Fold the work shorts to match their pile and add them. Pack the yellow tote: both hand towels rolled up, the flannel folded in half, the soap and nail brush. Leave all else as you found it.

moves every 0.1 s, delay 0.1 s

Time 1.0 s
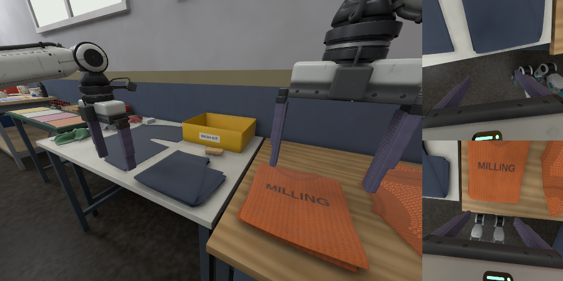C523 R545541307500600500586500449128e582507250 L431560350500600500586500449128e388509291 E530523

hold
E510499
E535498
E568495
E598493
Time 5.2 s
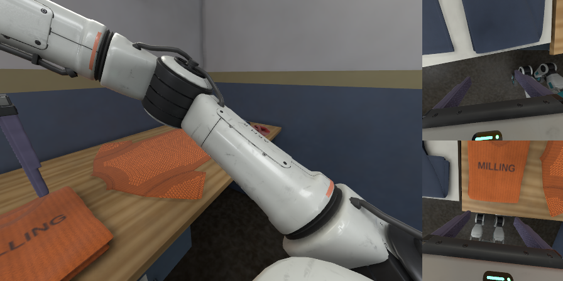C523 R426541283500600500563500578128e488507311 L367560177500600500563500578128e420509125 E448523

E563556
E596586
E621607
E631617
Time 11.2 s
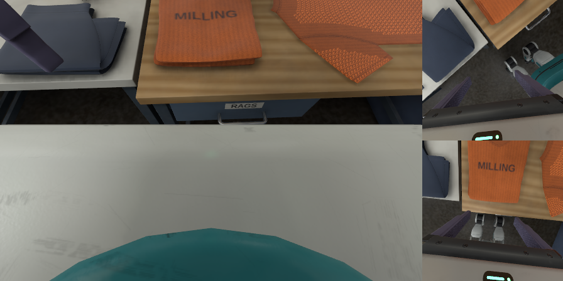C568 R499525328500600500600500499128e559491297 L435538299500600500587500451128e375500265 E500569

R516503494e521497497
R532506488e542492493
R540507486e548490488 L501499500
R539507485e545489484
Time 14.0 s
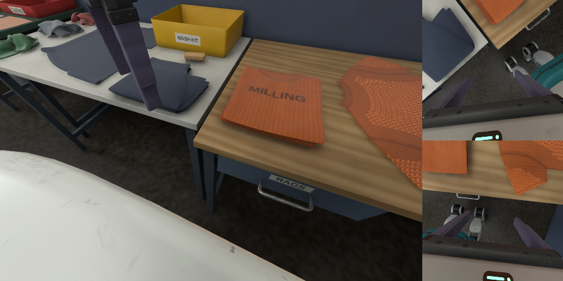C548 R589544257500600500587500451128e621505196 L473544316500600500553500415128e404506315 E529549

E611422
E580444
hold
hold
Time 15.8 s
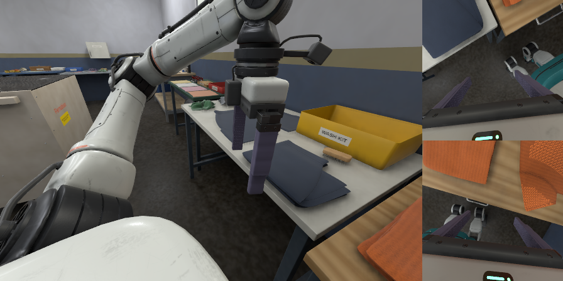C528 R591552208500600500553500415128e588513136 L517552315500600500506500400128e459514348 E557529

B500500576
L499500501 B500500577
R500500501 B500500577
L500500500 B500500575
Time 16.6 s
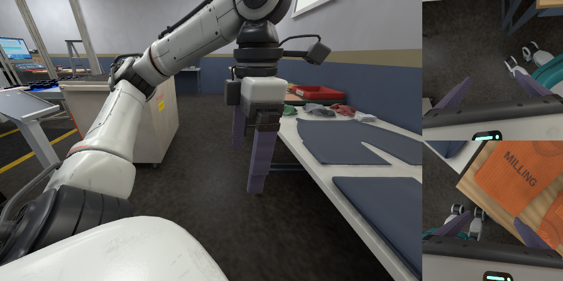C528 R591552208500600500553500415128e588513137 L517552315501600500506500400128e459514348 E557529

R500500499 B500500538
L501500499 B500500527
B500500516
R500500499
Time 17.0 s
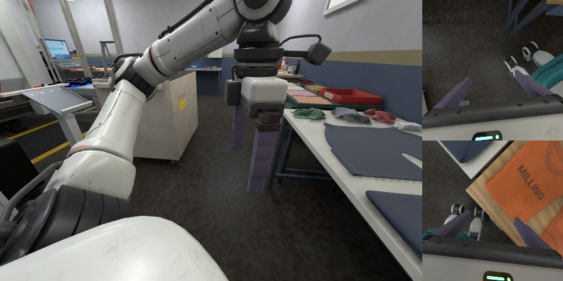C528 R591552208500600500553500415128e589513138 L518552315501600500506500400128e457514347 E557529

L501500500
hold
L500500500
hold
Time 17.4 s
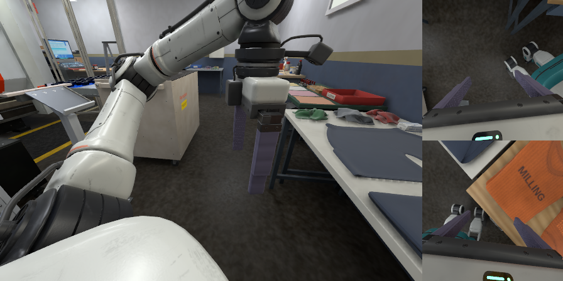C528 R591552208500600500553500415128e590513138 L518552315500600500506500400128e456514347 E557529

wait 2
B500500502
B500500509
B500500520
B500500532
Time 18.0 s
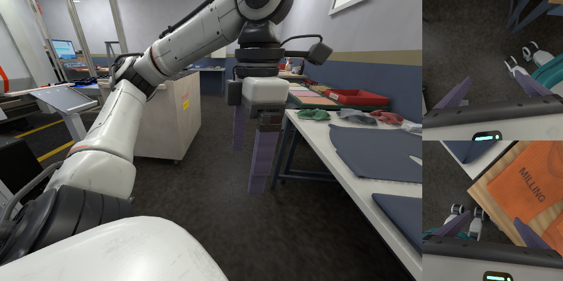C528 R591552208500600500553500415128e589513138 L518552315500600500506500400128e457514347 E557529

R500500501 B500500543
L499500500 B500500553
R500500501 B500500561
B500500567
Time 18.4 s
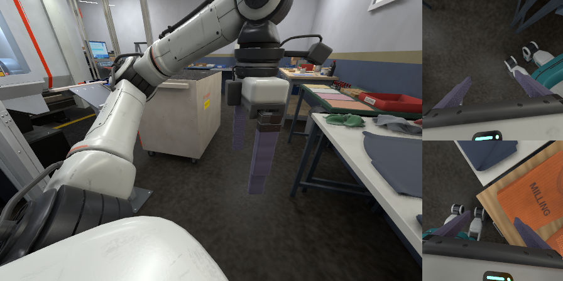C528 R591552208500600500553500415128e588513136 L517552315500600500506500400128e459514348 E557529

B500500572
B500500576
L499500501 B500500577
B500500576
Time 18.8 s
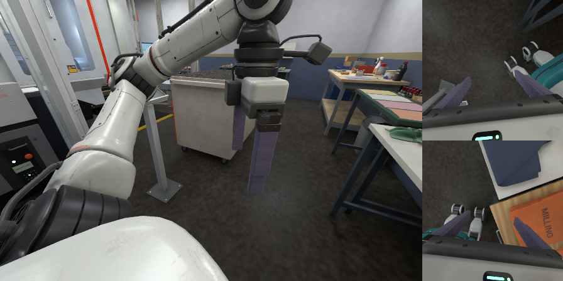C528 R591552208500600500553500415128e587513136 L517552315500600500506500400128e460514348 E557529

L500500500 B500500574
B500500570
B500500563
B500500555
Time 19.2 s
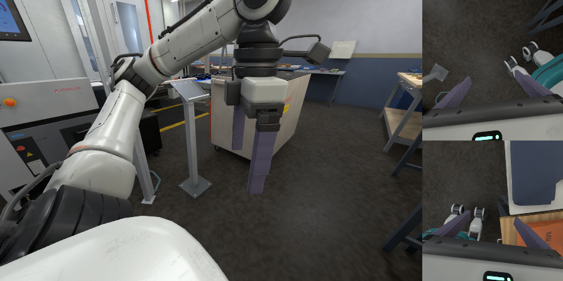C528 R591552208500600500553500415128e588513136 L517552315501600500506500400128e459514348 E557529

B500500546
B500500535
L501500500 B500500524
R500500499 B500500512
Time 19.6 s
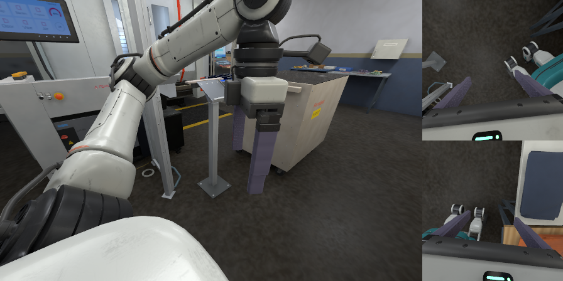C528 R591552208500600500553500415128e589513138 L517552315501600500506500400128e457514347 E557529

L501500499 B501500503
R500500499 B505500499
B511500500
B517500500
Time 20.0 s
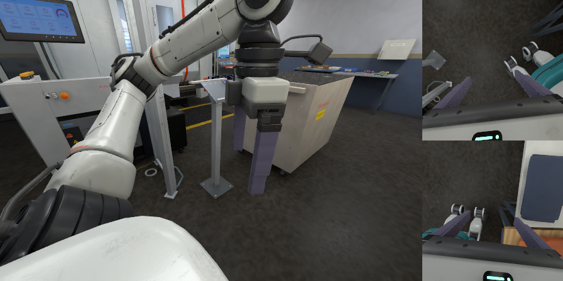C528 R591552208500600500553500415128e589513138 L518552315501600500506500400128e456514347 E557529

B522500500
B527500500
B532500501
B537500500
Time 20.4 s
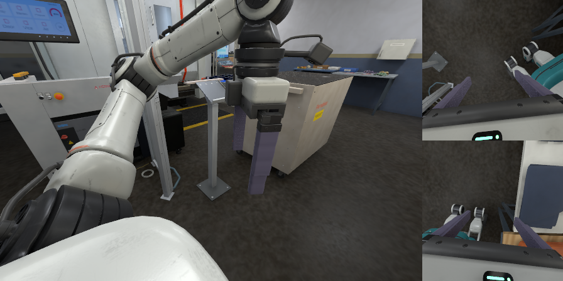C528 R591552208500600500553500415128e588513138 L518552315500600500506500400128e455514346 E557529

B542500500
B546500500
B550500500
B554500500
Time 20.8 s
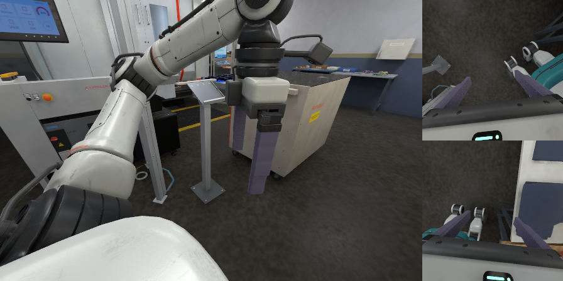C528 R591552208500600500553500415128e587513137 L518552315500600500506500400128e454514346 E557529

B558500500
B561500500
B564500500
B567500501
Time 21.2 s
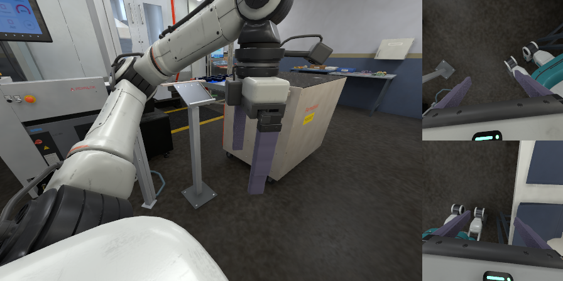C528 R591552208500600500553500415128e587513137 L518552315500600500506500400128e453514345 E557529

B569500501
B570500500
B572500500
B573500500
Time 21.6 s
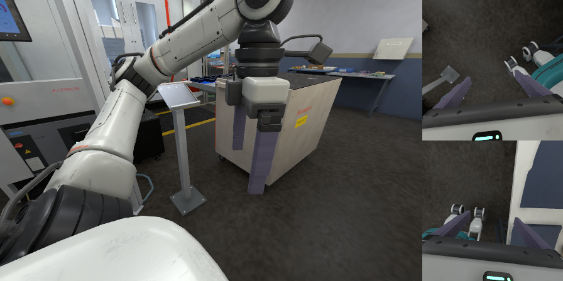C528 R591552208500600500553500415128e586513136 L518552315500600500506500400128e453514345 E557529

B574500500
B574500500
B574500500
B573500500
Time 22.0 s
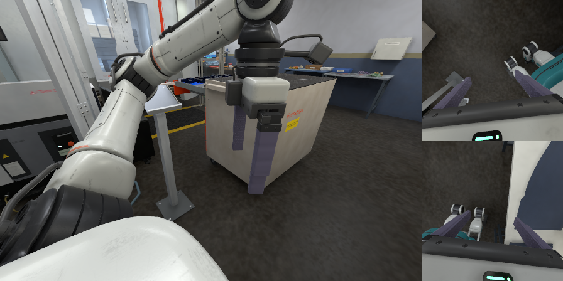C528 R591552208500600500553500415128e586513136 L518552315500600500506500400128e453514345 E557529

B572500500
B571500500
B569500500
B567500500
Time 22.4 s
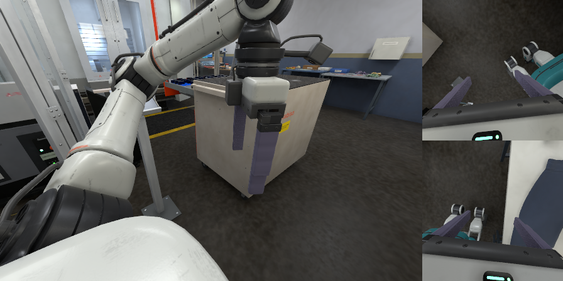C528 R591552208500600500553500415128e586513136 L518552315500600500506500400128e453514345 E557529

B565500500
B562500500
B558500500
B554500500
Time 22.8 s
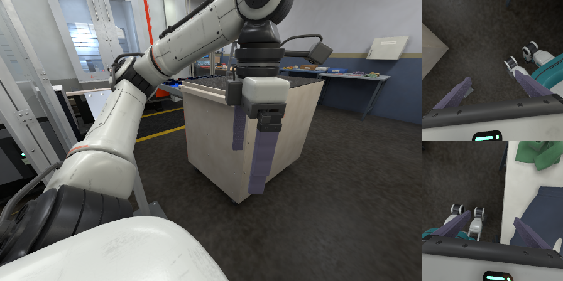C528 R591552208500600500553500415128e587513137 L518552315500600500506500400128e453514345 E557529

B551500501
B547500501
B542500500
B538500500
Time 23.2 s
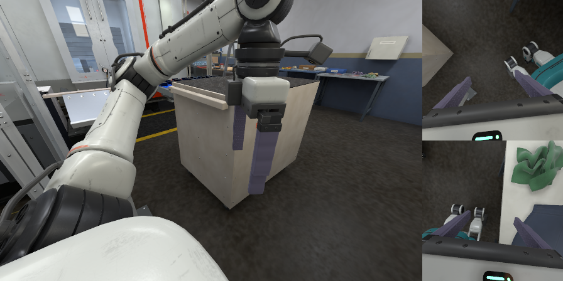C528 R591552208500600500553500415128e588513137 L518552315500600500506500400128e454514346 E557529

B533500500
B528500500
B523500500
B517500500
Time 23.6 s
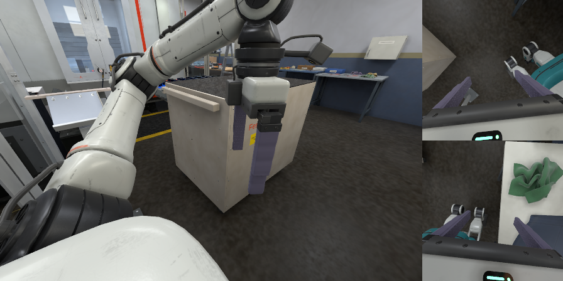C528 R591552208500600500553500415128e589513138 L518552315500600500506500400128e455514346 E557529

B512500500
B507500500
B502500499
B500500494
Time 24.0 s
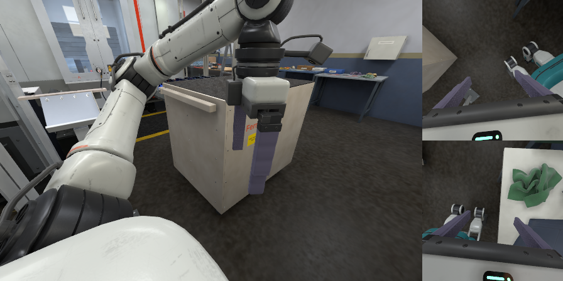C528 R591552208500600500553500415128e589513138 L518552315500600500506500400128e456514347 E557529

B499500487
B500500479
L501500500 B500500472
R500500499 B501500466
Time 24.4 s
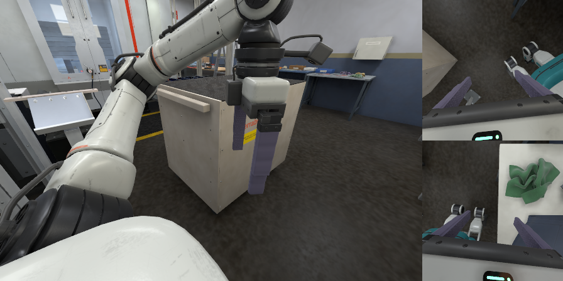C528 R591552208500600500553500415128e591513140 L518552315500600500506500400128e455514347 E557529

B500500459
B500500453
B500500447
B500500441
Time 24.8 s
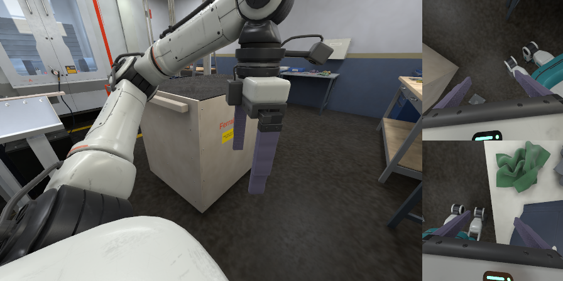C528 R591552208500600500553500415128e591513140 L518552315500600500506500400128e454514346 E557529

B500500436
R500500499 B500500432
L501500499 B500500428
B500500425
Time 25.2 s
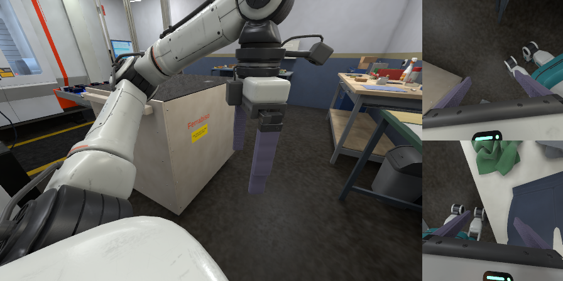C528 R591552208500600500553500415128e592513141 L518552315500600500506500400128e453514346 E557529

B500500422
B500500419
B500500417
B500500417
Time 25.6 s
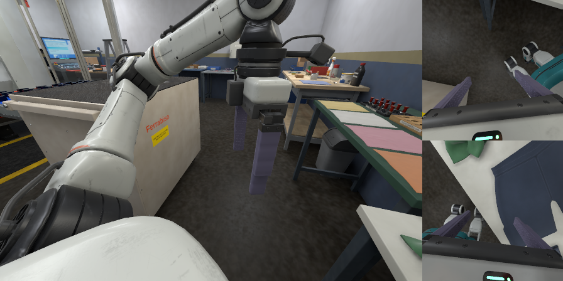C528 R591552207500600500553500415128e592513141 L518552315500600500506500400128e453514346 E557529

B500500417
B500500417
B500500417
B500500419
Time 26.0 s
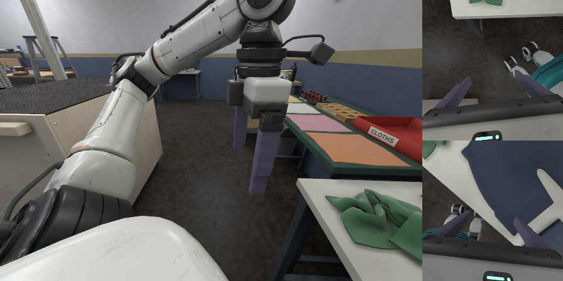C528 R591552208500600500553500415128e592513141 L518552315500600500506500400128e453514346 E557529

B500500421
B500500424
B500500427
B500500432
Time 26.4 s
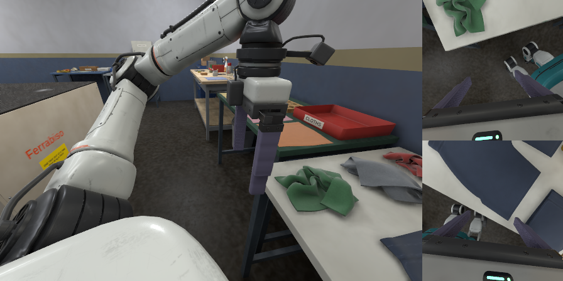C528 R591552208500600500553500415128e592513141 L518552315500600500506500400128e453514346 E557529

B500500436
B500500441
B500500446
L499500501 B500500452
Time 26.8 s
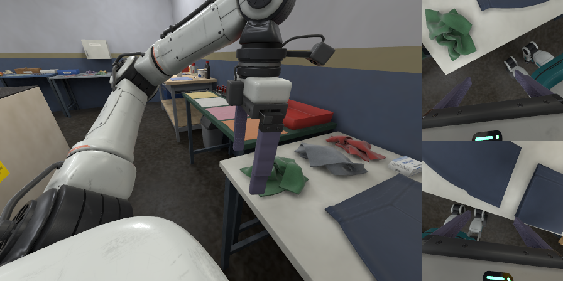C528 R591552208500600500553500415128e591513140 L518552315500600500506500400128e454514346 E557529

B500500459
R500500501 B500500465
B500500472
B500500479
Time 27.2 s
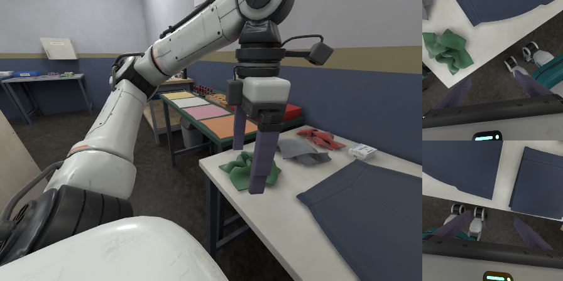C528 R591552208500600500553500415128e590513139 L518552315500600500506500400128e455514347 E557529

B500500486
R500500501 L499500500
hold
hold
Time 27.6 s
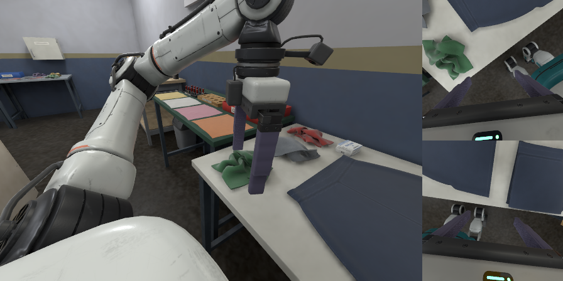C528 R591552208500600500553500415128e590513138 L518552315500600500506500400128e457514347 E557529

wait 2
E496500
E479502
E450505
E416509
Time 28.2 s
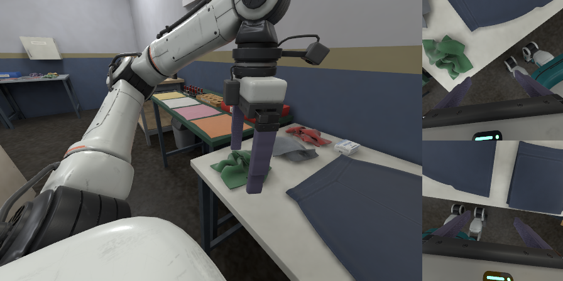C528 R592552210500600500555500417128e592513141 L516552316500600500509500400128e454514346 E556529

E386512
E368514
E363514
E372513
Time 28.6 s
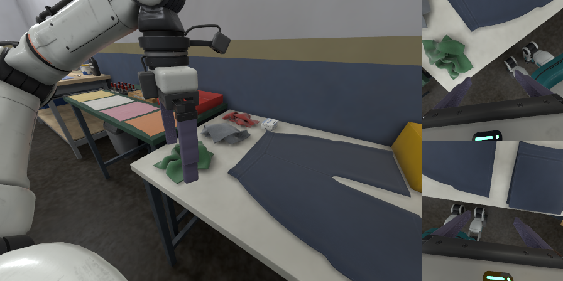C531 R590551250500600500585500447128e619512187 L477551315500600500549500413128e408513316 E531531

E394510
E428507
hold
hold
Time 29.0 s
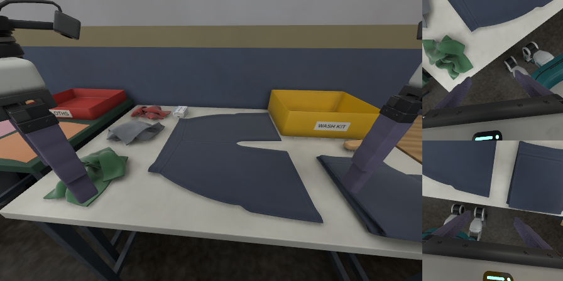C534 R569550291500600500600500493128e624511249 L439549294500600500584500446128e377512263 E503534

hold
hold
hold
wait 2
B504500502
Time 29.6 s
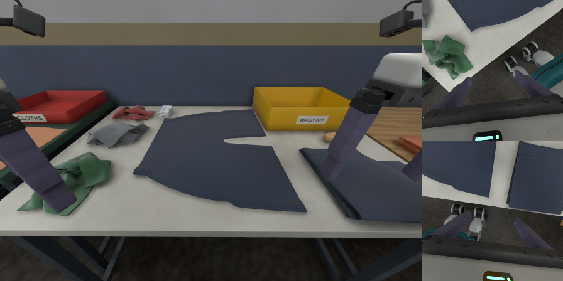C534 R565549294500600500600500499128e623511256 L435549291500600500587500451128e375512257 E500534

B515500508
B530500515
B544501522
B553501526
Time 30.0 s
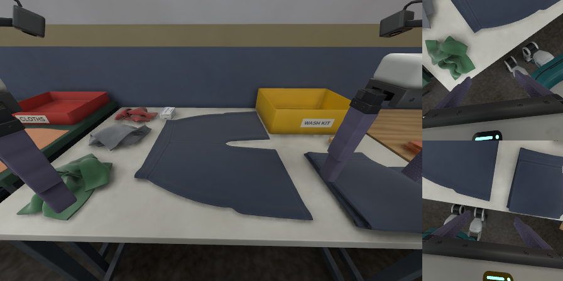C534 R565549295500600500600500499128e623511256 L435549291500600501587500451128e375512257 E500534

B556502528
B553501527
R499500500 B546501523
B535501517
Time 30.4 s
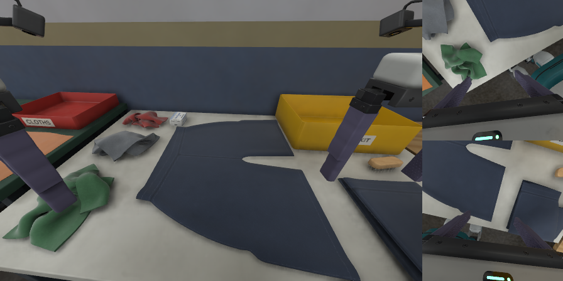C534 R565549294500600500600500499128e623511255 L435549291500600500587500451128e375512256 E500534

B520501510
R501499498
hold
hold
